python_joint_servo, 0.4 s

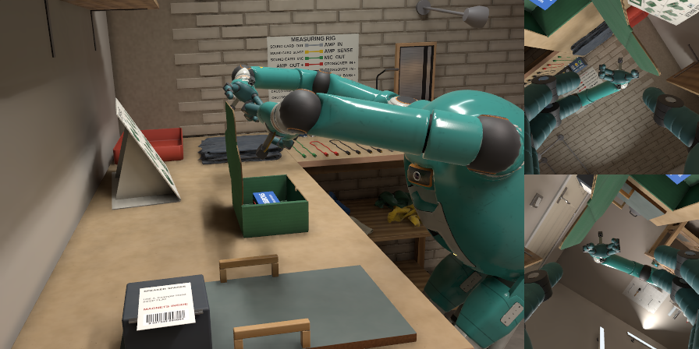R joints 124 87 -82 82 -7 64 -24, 583 -175 268, 10 96 -26, -78 -9 -61, 79, tips 0 -52 146, 12 44 147, -12 44 147. L joints 118 86 -74 83 -11 63 -20, 586 167 269, 11 -96 -26, 79 -7 61, 54, tips 0 36 145, 12 -35 146, -12 -35 146. Torso joints 341. Base. Camera 749 1202 455, -14 -95 -27, -99 16 -3
right.servo_j([2.160, 1.513, -1.431, 1.423, -0.118, 1.124, -0.419])
right.gripper.move(0.079)
right.move_thumb(0.000, -0.052, 0.146)
right.move_index(0.012, 0.044, 0.147)
right.move_middle(-0.012, 0.044, 0.147)
left.servo_j([2.067, 1.500, -1.289, 1.441, -0.189, 1.093, -0.352])
left.gripper.move(0.054)
left.move_thumb(0.000, 0.036, 0.145)
left.move_index(0.012, -0.035, 0.146)
left.move_middle(-0.012, -0.035, 0.146)
torso.move(0.341)
base.move(0.000, 0.000, 0.000)

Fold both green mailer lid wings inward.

right.servo_j([2.154, 1.309, -1.443, 1.161, -0.089, 1.173, -0.463])
right.gripper.move(0.058)
right.move_thumb(0.000, -0.038, 0.146)
right.move_index(0.012, 0.036, 0.147)
right.move_middle(-0.012, 0.036, 0.147)
left.servo_j([2.067, 1.297, -1.285, 1.182, -0.194, 1.143, -0.387])
left.gripper.move(0.055)
left.move_thumb(0.000, 0.037, 0.146)
left.move_index(0.012, -0.036, 0.146)
left.move_middle(-0.012, -0.036, 0.147)
torso.move(0.342)
